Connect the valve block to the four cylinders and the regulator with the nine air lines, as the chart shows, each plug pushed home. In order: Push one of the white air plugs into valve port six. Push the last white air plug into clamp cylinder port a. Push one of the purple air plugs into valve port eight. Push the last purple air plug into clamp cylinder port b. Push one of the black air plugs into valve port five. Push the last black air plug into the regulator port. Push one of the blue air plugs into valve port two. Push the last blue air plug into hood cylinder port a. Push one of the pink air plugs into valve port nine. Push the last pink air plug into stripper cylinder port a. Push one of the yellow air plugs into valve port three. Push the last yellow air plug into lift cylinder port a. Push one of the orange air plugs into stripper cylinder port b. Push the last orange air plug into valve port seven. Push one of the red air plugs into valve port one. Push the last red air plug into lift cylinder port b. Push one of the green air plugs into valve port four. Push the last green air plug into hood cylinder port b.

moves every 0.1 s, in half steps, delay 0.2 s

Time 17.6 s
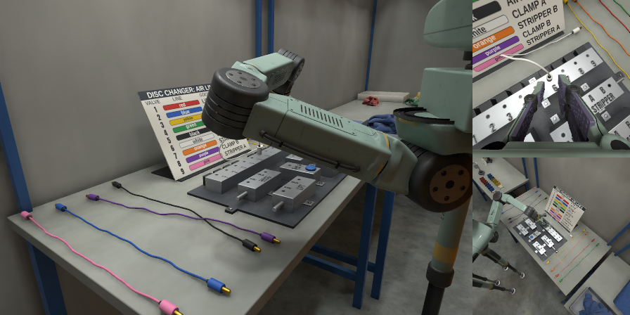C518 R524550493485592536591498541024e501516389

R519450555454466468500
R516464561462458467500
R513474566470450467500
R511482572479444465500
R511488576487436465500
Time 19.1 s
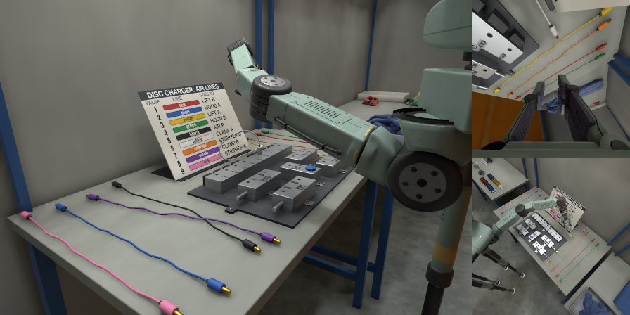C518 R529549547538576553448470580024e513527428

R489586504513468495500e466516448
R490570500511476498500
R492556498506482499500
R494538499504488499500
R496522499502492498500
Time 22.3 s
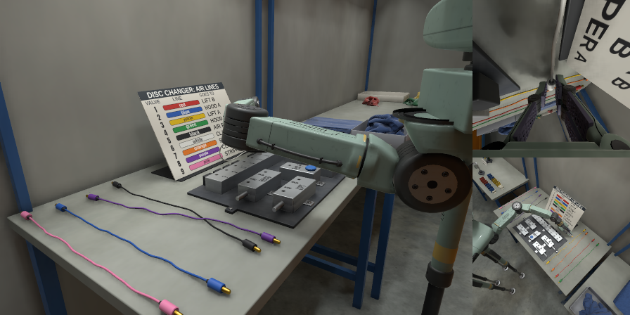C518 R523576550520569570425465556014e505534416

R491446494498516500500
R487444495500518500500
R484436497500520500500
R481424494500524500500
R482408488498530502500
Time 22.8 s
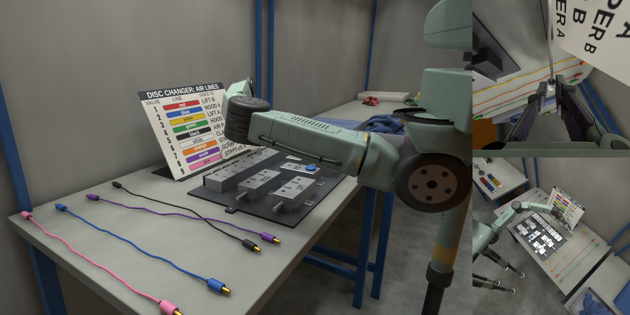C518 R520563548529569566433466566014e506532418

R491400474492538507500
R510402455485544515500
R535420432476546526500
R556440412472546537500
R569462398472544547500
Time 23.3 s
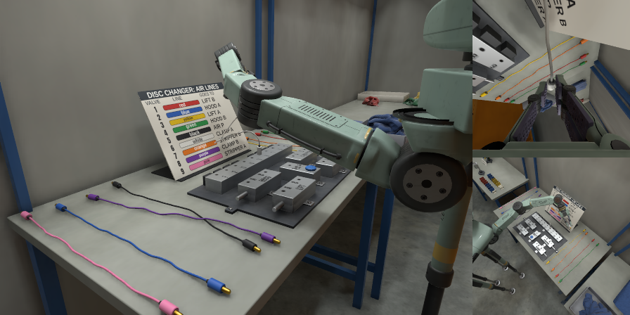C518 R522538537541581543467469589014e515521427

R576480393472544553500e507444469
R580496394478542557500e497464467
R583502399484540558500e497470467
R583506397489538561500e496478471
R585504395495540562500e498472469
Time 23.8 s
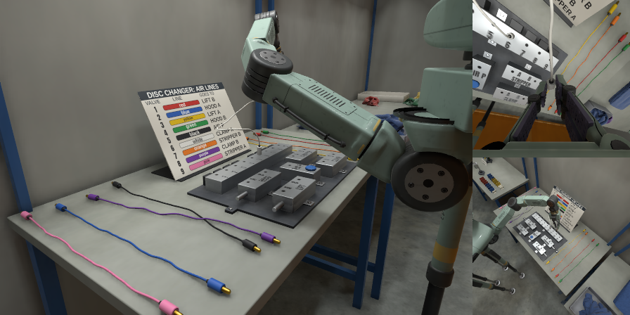C518 R540534512511598518510480598014e516508419

R582512401501540562500e500474471
R582522401506540560500e502480480
R574538409512534558500e504482482
R566554418517530553500e508480490
R550570437520520543500e505504513
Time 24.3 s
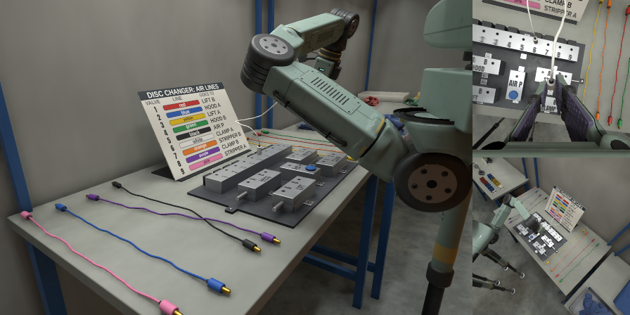C518 R561538487465590526550494586014e516502412

R532580456518510532500e506514530
R518576473514502521500e512508529
R512560482511500515500e516496522
R509542486508500510500
R504528491505500507500
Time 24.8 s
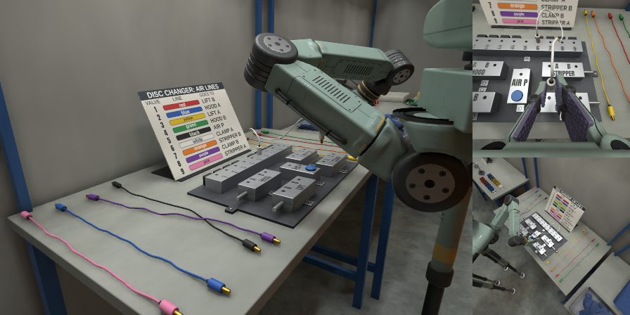C518 R569555476445572543559497581014e519502417

R503514497
hold
hold
hold
hold
R505512497
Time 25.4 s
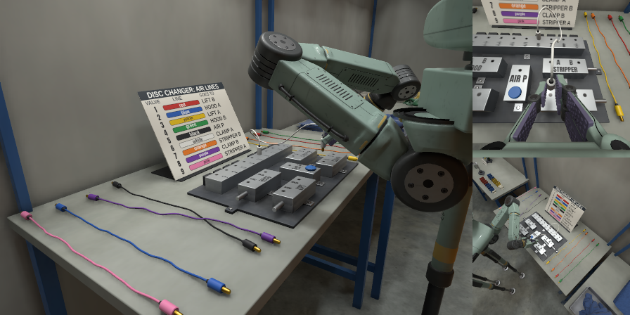C518 R569559475443569544559497581014e520502419

R507524495
R507534495
R504536499
R500530500
R500520500
R500516500
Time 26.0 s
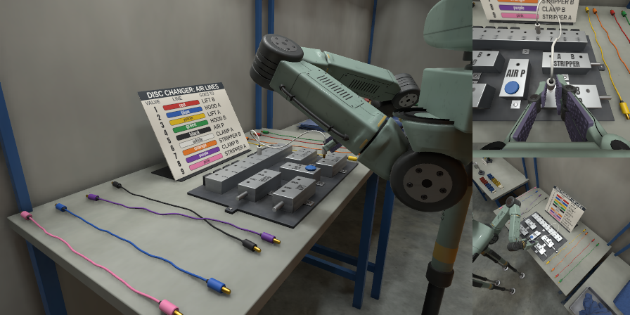C518 R571567474442569544559497581014e522503422

R500518500
R500520500
R500522500
R500520500497500495500
R500520502492500488500
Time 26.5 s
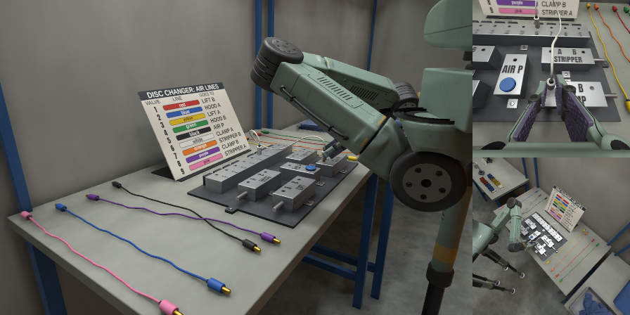C518 R571570474442568545559497581014e522504424

R500516502491500486500
R500518500491502486500
R500522500492502490500
R498522502
hold
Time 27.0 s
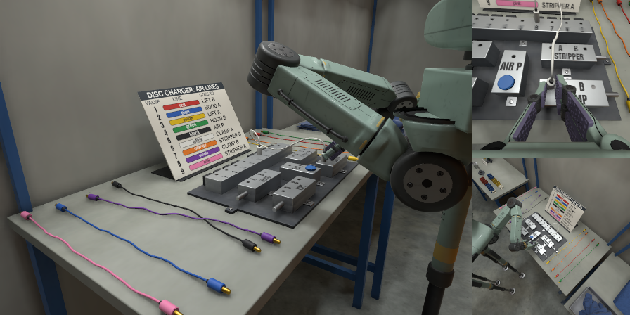C518 R571571474446573542559497581015e519507422

hold
R500512500
R500504500
R500502500
R500500500497500497510
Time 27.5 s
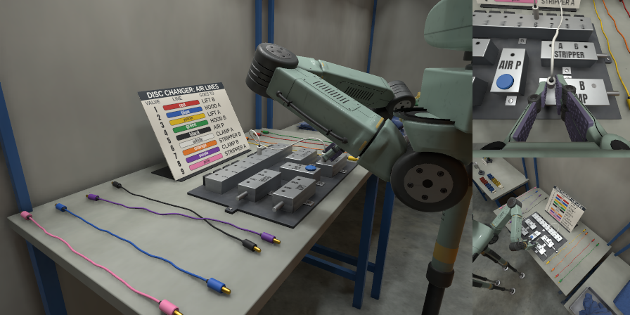C518 R571571474447574541559497581014e519507422

R500500500498500500509
R500500500500500500500
hold
R502498498
R512480490
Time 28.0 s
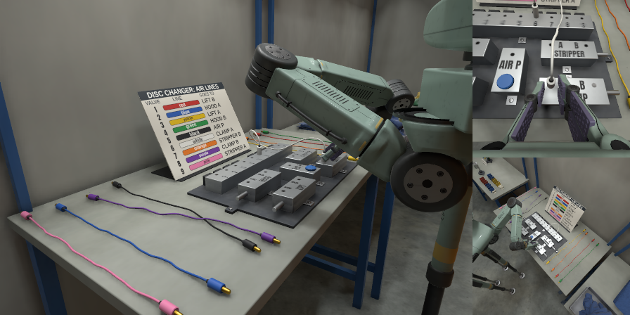C518 R571571474448575541559497581024e519507422

R522458482498500498500
R525434477495500493500e502484488
R517416477490500488500e490492478
R498404481482502478500e471508461
R477404483476502468500e457526452
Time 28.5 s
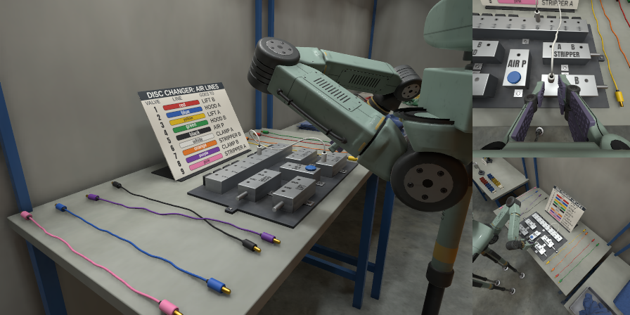C518 R575556469453580537559497581024e519504419

R455420464471502461500e440542434
R438436436471502455500e436534395
R432462408475504456500e439524354
R433484394480504459500e450526332
R434502386481504463500e464534323
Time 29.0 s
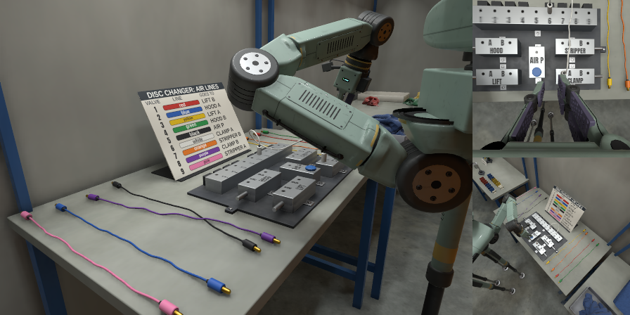C518 R564540457482597519560495580024e505511397

R435508384483504466500e487534321
R435510380483504466500e506534317
R437510382485506466500e529526324
R437510382485506466500e552514331
R437510384483506466500e571498347
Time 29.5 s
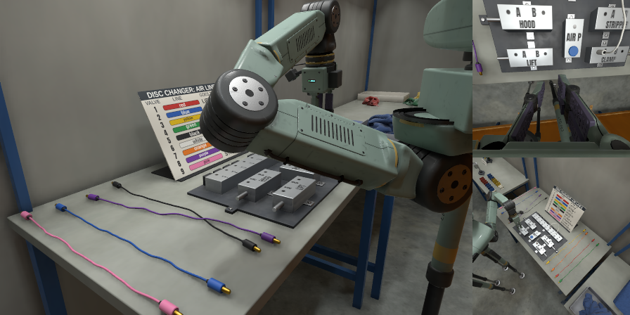C518 R546542424517598504561486578024e502520351

R435512384483508466500e571500376
R433516384483510466500e573494397
R429526389483510464500e564494420
R428538395483510464500e561474445
R428556415485510464500e546454477
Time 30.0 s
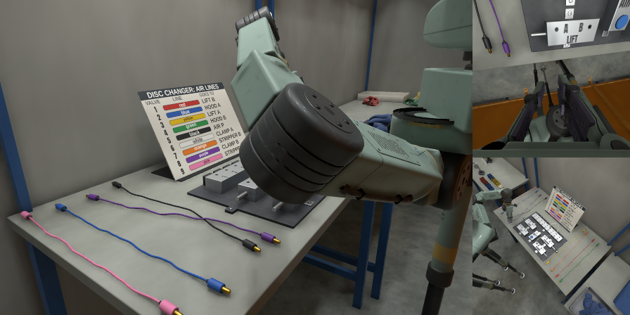C518 R529546395547588489561477576024e519520320

R428572434487510467500e523448507
R439580460489510473500e488476526
R448582483492510478500e464506535
R460572496495508485500e460518533
R470558498496506489500e470516526
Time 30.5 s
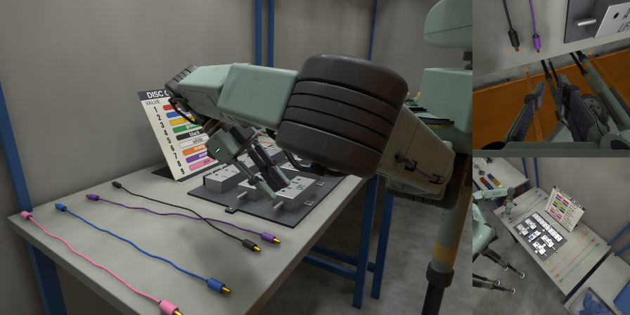C518 R513565384567570477559467574024e521515321

R480540498497504493500e480512518
R486528499499502496500e487506514
R492514500e492504507
hold
hold
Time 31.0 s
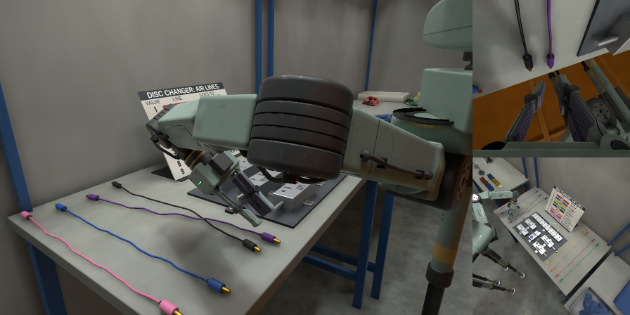C518 R509573384571566475559465573024e516518326

hold
hold
R505520507
R507540514498500500500
R509550516
R509548516
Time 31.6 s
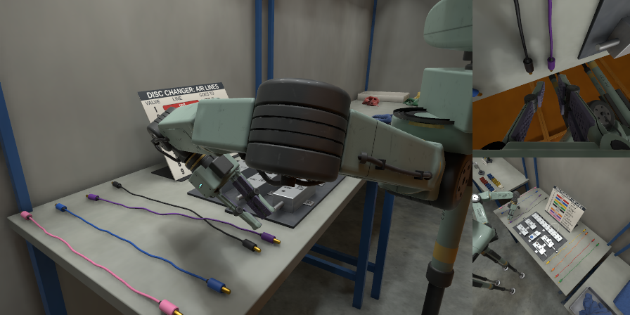C518 R510576385570566474559466573024e515520326

R508536510
R507524508
hold
hold
R500504502502500502476
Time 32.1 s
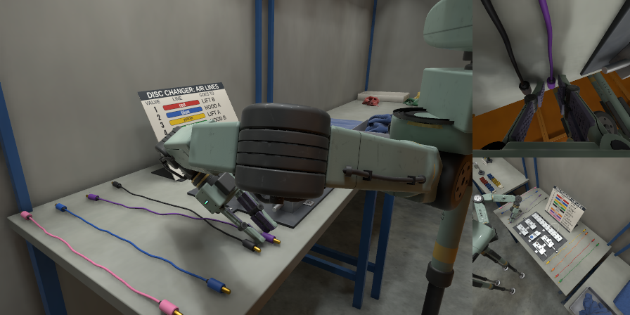C518 R511584387570566474559466573024e512524327

hold
hold
hold
hold
hold
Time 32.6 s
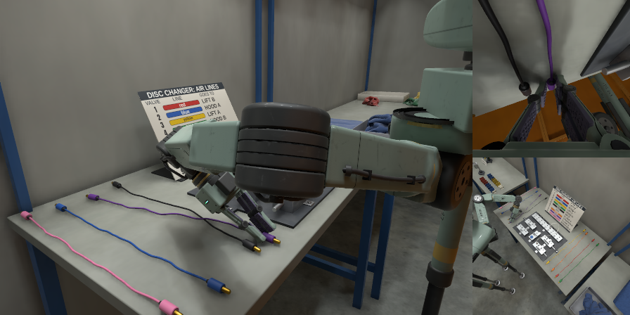C518 R511585388570567474560467573015e512524327

hold
hold
R495482495502498502500
R492462490503498505500
R492448490505500507500
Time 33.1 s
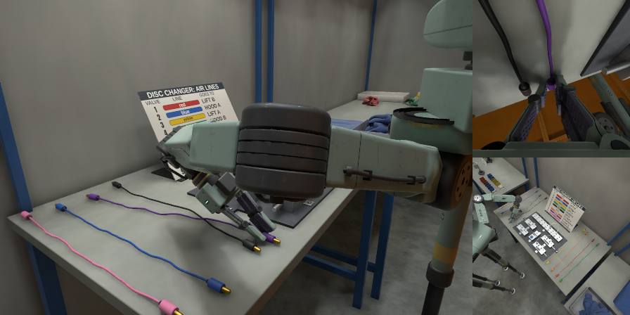C518 R511582387569568475559467573014e513523327

R493446492505502507500
R495444497504504509500
R496442501502504511500
R497440503503506513500
R497434505503508513500
